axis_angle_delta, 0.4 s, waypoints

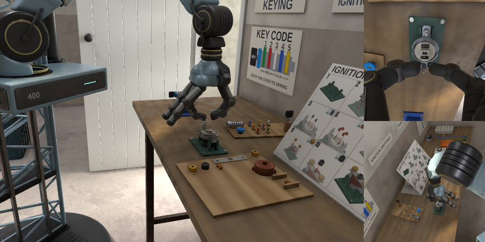R 559 235 88, 1 1 -100, -70 -72 -1, 13, tips 0 -19 158, 30 124 157, 0 17 160, -30 122 159. Camera 887 -555 376, -44 83 -33, 88 48 3

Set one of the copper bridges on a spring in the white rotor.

position: 5.3 -2.5 4.5; rotation: 0.33 -0.94 0.05 13.6; gripper: 1.5; thumb: 0.0 -0.1 0.0; index: 0.0 -0.1 0.1; middle: 0.0 0.1 0.0; ring: 0.0 0.3 -0.3
